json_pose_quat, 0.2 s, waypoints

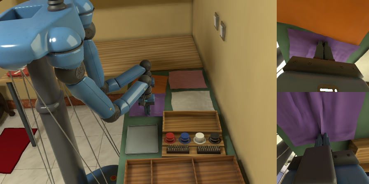R 364 182 794, 0 0 -100, 100 -9 0, 7. L 379 374 793, 0 0 -100, 100 -8 0, 7. Base. Camera 345 -1132 1798, -2 84 -54, 100 -4 -9
{"right": {"position": [0.364, 0.182, 0.794], "rotation": [0.001, -0.737, -0.676, -0.002], "gripper": 0.007}, "left": {"position": [0.379, 0.374, 0.793], "rotation": [0.000, 0.736, 0.677, 0.002], "gripper": 0.007}, "base": [0.000, 0.000, 0.000]}

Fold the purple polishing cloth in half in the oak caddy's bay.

{"right": {"position": [0.364, 0.181, 0.791], "rotation": [-0.002, -0.737, -0.676, 0.001], "gripper": 0.002}, "left": {"position": [0.380, 0.374, 0.791], "rotation": [0.001, 0.736, 0.677, 0.000], "gripper": 0.008}}
